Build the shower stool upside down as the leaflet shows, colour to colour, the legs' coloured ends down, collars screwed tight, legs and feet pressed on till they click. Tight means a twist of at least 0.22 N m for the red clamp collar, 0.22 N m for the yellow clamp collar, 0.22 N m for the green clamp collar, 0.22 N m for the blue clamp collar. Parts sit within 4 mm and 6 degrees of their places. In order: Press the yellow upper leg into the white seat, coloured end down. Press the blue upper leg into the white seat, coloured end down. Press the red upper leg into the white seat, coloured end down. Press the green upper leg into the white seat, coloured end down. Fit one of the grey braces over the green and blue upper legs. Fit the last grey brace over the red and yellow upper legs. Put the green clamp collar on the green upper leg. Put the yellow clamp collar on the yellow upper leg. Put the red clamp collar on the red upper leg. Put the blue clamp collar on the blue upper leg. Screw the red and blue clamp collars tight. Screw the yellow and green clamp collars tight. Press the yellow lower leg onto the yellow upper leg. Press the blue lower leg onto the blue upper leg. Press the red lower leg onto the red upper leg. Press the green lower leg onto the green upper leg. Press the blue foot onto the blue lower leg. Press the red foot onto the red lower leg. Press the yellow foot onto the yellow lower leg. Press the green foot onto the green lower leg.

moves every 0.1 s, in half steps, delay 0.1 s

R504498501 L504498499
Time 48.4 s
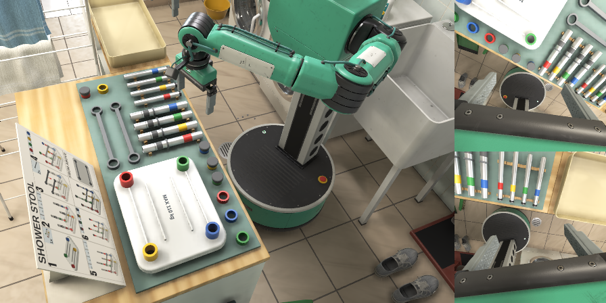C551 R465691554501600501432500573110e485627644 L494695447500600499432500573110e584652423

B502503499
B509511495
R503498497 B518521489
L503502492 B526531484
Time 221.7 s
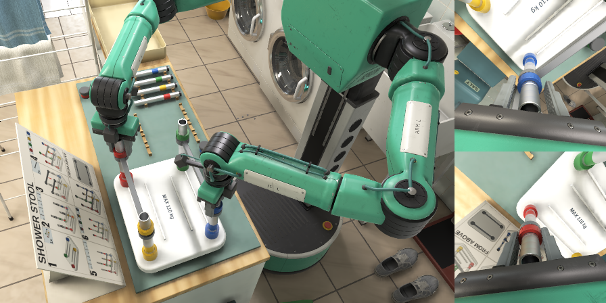C551 R446720420500600501596500471037e465660512 L511722380500600500537500593047e597655346

R501498498498616499500 L502498501500388500500
R501498498498616499500 L501500503500388500500
R500498500498616499500 L502498501500388500500e497510503
R500498500498616499500 L502498501500388500500
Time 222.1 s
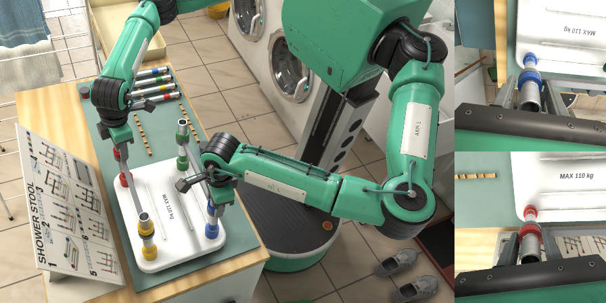C551 R446720420500600501544501410037e466662512 L511722380500600500459500591047e597657346

R500498500498614499500 L501498503500388500500e495506503
R499498502498614499500 L501500503500388500500
R499498502498616499500 L501496503498396499500
R499498502500616500500 L501498503498432499500
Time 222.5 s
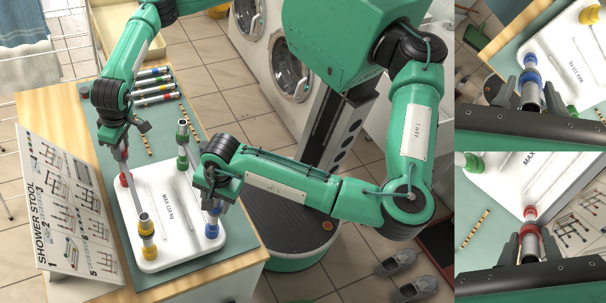C551 R446720420500600501465501407037e466664511 L511722380500600500406500534047e597658346

R499498502500616500500
R501498504500614500500
R501498504500608500500
R501498504500570500500
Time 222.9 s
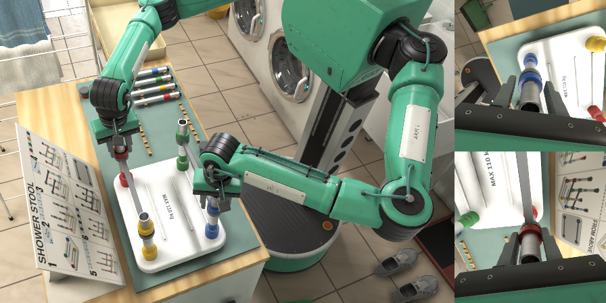C551 R446720420500600500407500463037e466666511 L511722380500600499400500505047e597659346

R501498504500528500500
hold
hold
R501498504500454500511 L501498503500544500484
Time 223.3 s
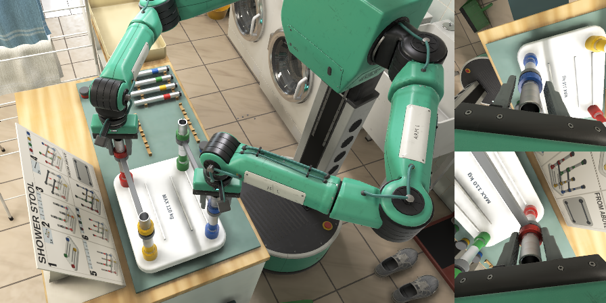C551 R446720420500600500400500493037e467667511 L511722380500600499400500505047e597659346

R501498503500408500500 L501498503500588500500e498492499
R501498503500386500500 L501498503500610500500
R504498501500386500500 L501498503500612500500e494486500
R501498503500386500500 L501498503502614501500
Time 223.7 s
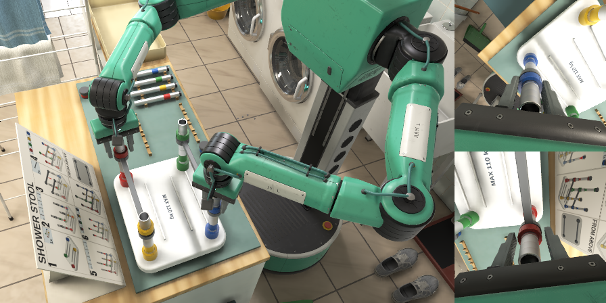C551 R446720420500600500416501445048e466665511 L511722380500600499415500552037e597658346

R501496503497384501500 L501498503502614501494
R501496503497384501500 L501498503500612500500e496494501
R501498503500386500500 L501498503500612500500
R501500503500386500500 L501496503500612500500e496492501
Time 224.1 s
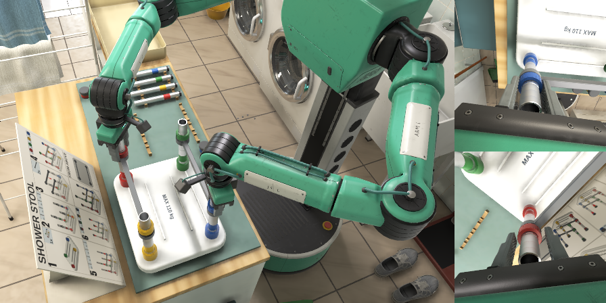C551 R446720420500600500484500401048e466663512 L511723380500600499479501598037e597656346

R502498501500386500500 L501496503502612501500
R501496503499386502500 L501496503500612500500e498490499
R503496503499386502500 L501496503500614500500
R501498504498386499500 L501496503500614500500
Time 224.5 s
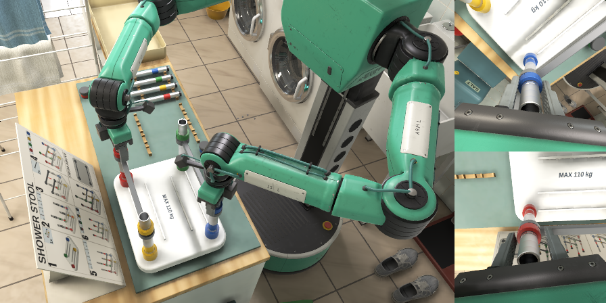C551 R446720420500600501561500420048e466661511 L511723380499600499555501583037e597654346

R501498503500384500500 L501496503500606500500e496494501
R501498503500384500500 L501496503500568500500
R504498501500386500500 L501496503500528500500
R501498503498386499500
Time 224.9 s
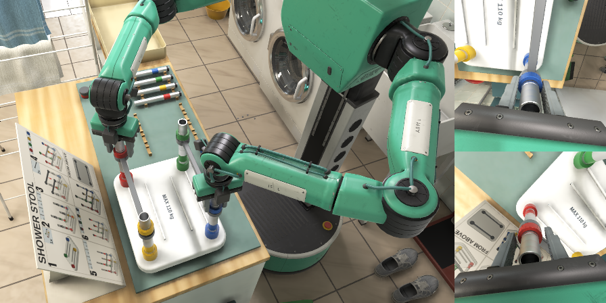C551 R446720420500600501600500490048e465660511 L511723380499600500595501530036e597653345

R501498503497392501500
R501498503499430502500
hold
hold
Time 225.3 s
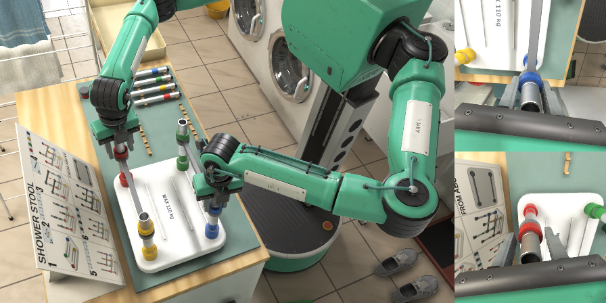C551 R446721420500600500582500557048e465659512 L511723380499600500596501529036e597653345

hold
R501498504500546500484 L501496503500504500514
R501498504501590498500
R501498504501610498500
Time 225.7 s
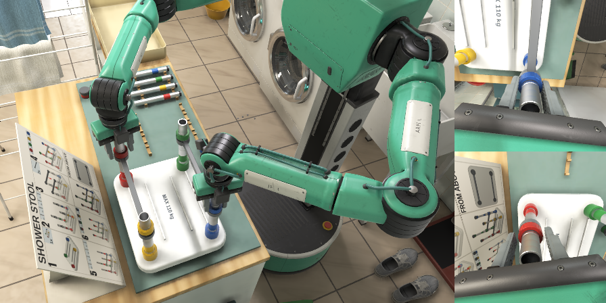C551 R446720420500600500587500549047e465659511 L511723380499600500596501528039e597653345

R501498503500612500500
R501498503500614500500 L501500503
R503498503500614500494e505516491
R503498503501614498500
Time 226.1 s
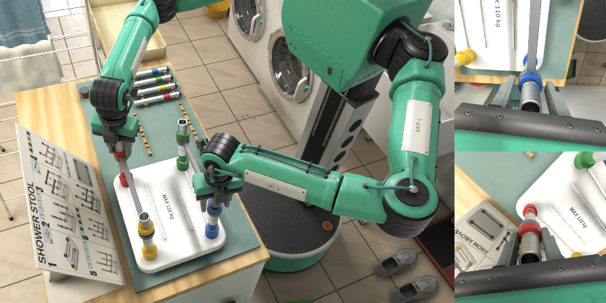C551 R446721420500600500596500471037e465660511 L511722380500600500596501527050e597653345

R503498503501606498500
R503498503500568500500
R504498501500530500500
hold
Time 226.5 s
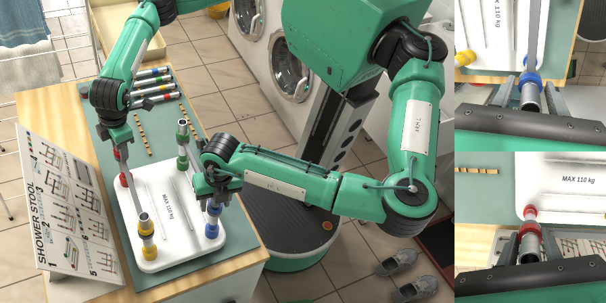C551 R446721420500600501557501418038e466662511 L511722380500600500596500527050e597653345

R502498501
hold
hold
L502498501
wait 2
R502498501498502499517 L502498501500500500504
hold
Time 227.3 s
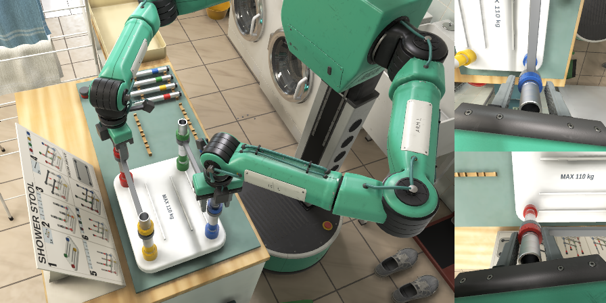C551 R446721420500600501555501416037e466662511 L511722380500600500596500527050e597653345

hold
hold
R504494506 L503494497
R512486508 L505488485
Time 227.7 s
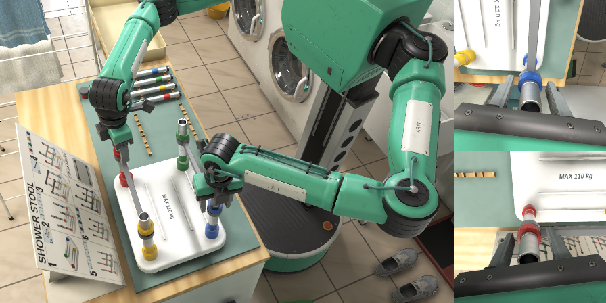C551 R446721420501600500554500416054e466662511 L511722380500600500596500527054e597653345

R521478513500494500500 L507478466499492502500
R528472516500482500500 L508470452499480502500
R538466519500472500500 L506462437500472500500
R547460524500468500500 L501454420500468500500e515478494
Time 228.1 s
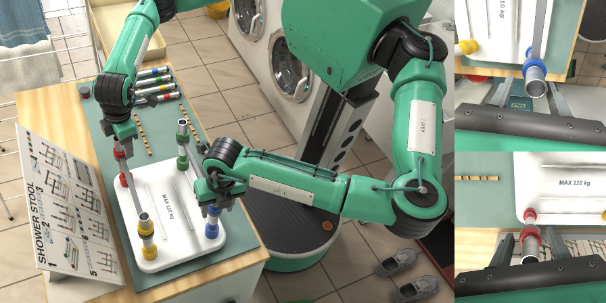C551 R450717422501600500559500419054e464661514 L512719373499600500594501533054e601651344

R554458527500468500500 L491450413500468500500e508474496
R559458530500468500500 L478448415500468500500
R564458530500468500500 L462448424500468500500
R564458530500468500500 L445448437498468499500
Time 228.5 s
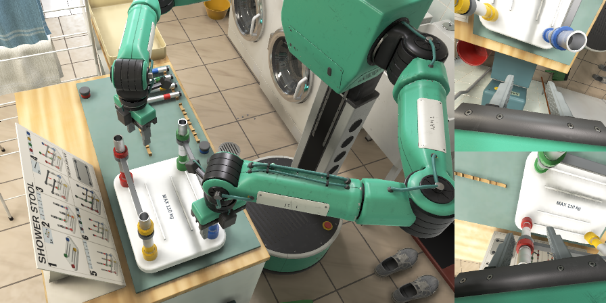C551 R460709427500600500576500435054e462659520 L510710356499600500584501554054e603647343

R563462532501468498500 L430454456498468499500
R563464532501468498500 L419458477498468499500
R564468530500468500500 L413466501498468499500e404484542
R563474527500466500500 L410478523497468501500e399486549
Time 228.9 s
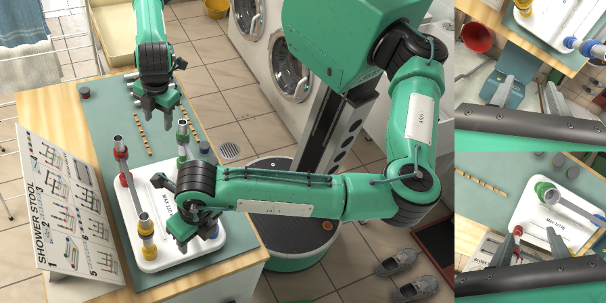C551 R473701433500600500589500454054e461655525 L496700345500600500570500572054e590644347

R555486525500466500500 L414494543497468501500e404498552
R546500520501468498500 L422514558499468502500e413510553
R535508514501468498500 L433522562499468502500
R527516509501468498500 L449528557499468502500
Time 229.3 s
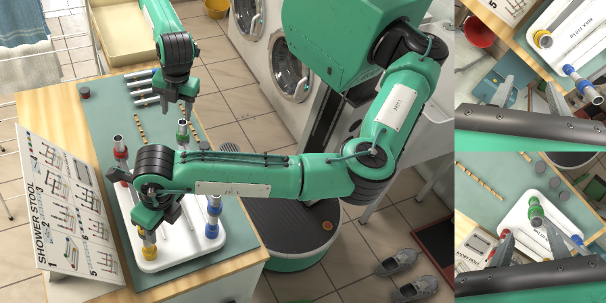C551 R484698438499600500597501476054e460654527 L479699352500600500551500586054e573642357

R518518504500468500500 L466526546500468500500
R506520500500468500500 L478522533500468500500
R501518498500474500500 L489516522500476500500
L497508509499488502500
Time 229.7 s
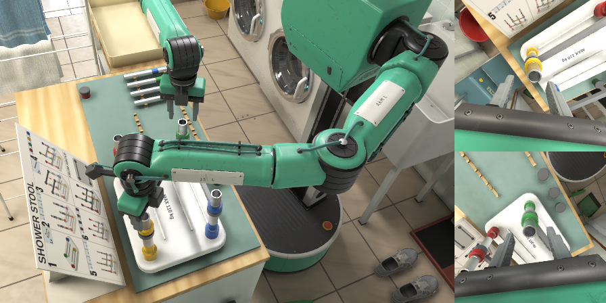C551 R488703439500600501600500499054e461656527 L470704361500600500530500595054e564645363

hold
hold
L504498501500500500500
hold
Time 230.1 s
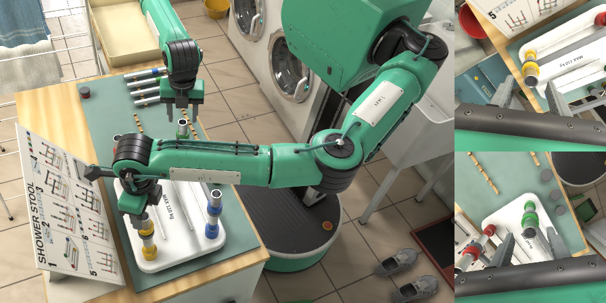C551 R487704438500600501600500505054e461656527 L469706362499600499525501597054e564646364

R501506503500494500500 L503512503500492500500
R502518501499486502500 L504536506500476500500
R502528501499482502500 L504556506501466498500
R502530501500480500500 L503560503501462498500e489528513
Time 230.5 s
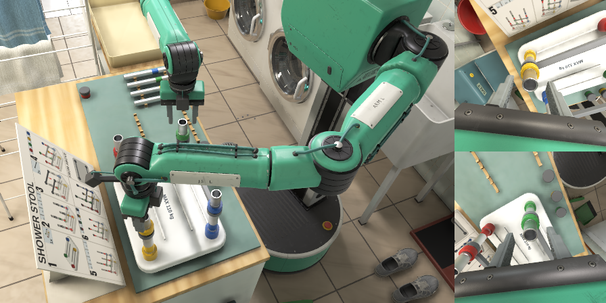C551 R487706438500600501599500511054e461657527 L469711363500600499514501599054e564648364

R502536501500476500500 L502552501498462499500
R502548501500468500500 L502536501497462501500
R504548501500464500500 L501520503500470500500
R501538503499462502500 L504506501500484500500
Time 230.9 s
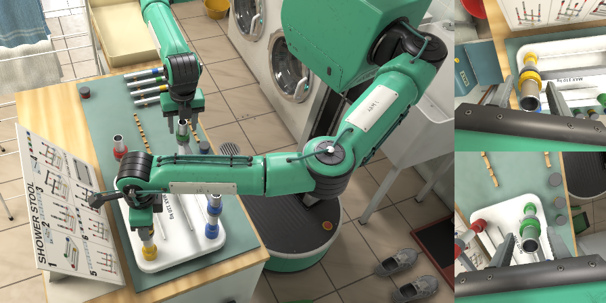C551 R487715438500600501595500531054e461661527 L469721363500600499487501599054e563653365

R501520503499470502500
R501508503500484500500
hold
hold
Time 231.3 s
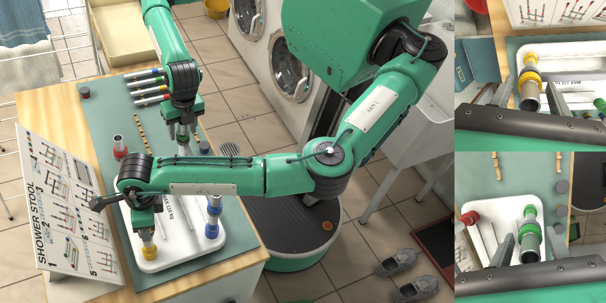C551 R487720438500600501588500547054e462663527 L469721363500600499483501599054e563653365

hold
R504500501500544500477 L501500503500544500477
R504500501500586500500 L501500503500588500500
R502502501500606500500 L502500501500608500500e491498508
R502502501500606500500 L502500501502610501500
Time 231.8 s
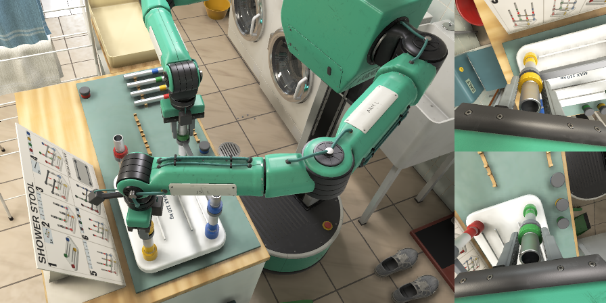C551 R487720438500600501598500519037e462664527 L469721363500600499513501599037e563654365

R502502501500606500500 L502502501500610500500
R501502503500608500500 L501502503500610500500
R501502503500608500500 L502502501500610500500e491502508
R501502503500608500500 L502502501500610500500
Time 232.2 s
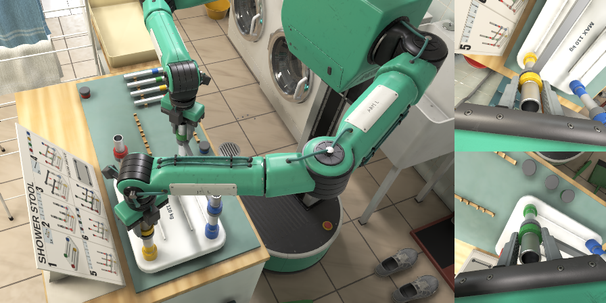C551 R487720438500600501584501446036e463668527 L469722363500600499579501561037e562654365

R501502503500608500500 L502502501500610500500
R501502503500608500500 L502502501500610500500e494502506
R501502503500606500500 L502502501500610500500
R501502503500606500500e506516496 L502502501500610500500
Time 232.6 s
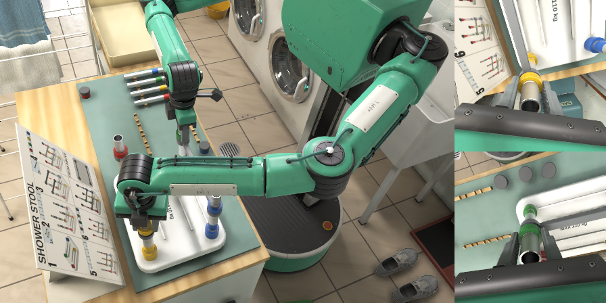C551 R487720438500600500523501403036e464672528 L469722363500600499599500487037e562653365

R501502503500608500500 L502502501500610500500
R501502503500608500500 L502502501500610500500e491500508
R501502503500608500500 L501502503500610500500
R501502504500600500500 L501502503500602500500
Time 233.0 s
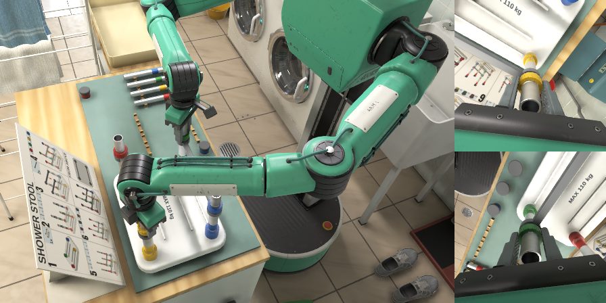C551 R487720438499600501449500414036e465676527 L469722363500600499561500421037e562653365

R501502504500564500500 L502502501500566500500
R501502504500526500500 L502500501500526500500
hold
L501500503500500500500
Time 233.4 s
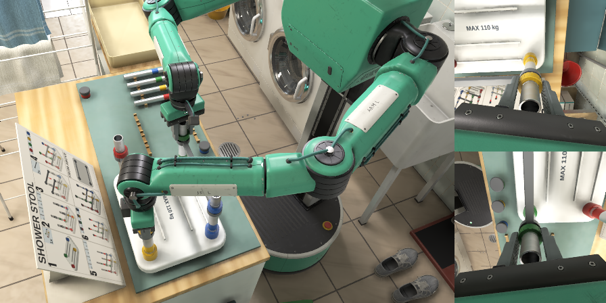C551 R487720438500600500415500447036e466679527 L469722363500600500516500401037e562653365

R501502503500492500512 L501500503500492500511
R501502503500454500500 L502500501500454500500
R501500503500412500500 L501498503500412500500e494498506
R502494501500388500500 L504494501500390500500
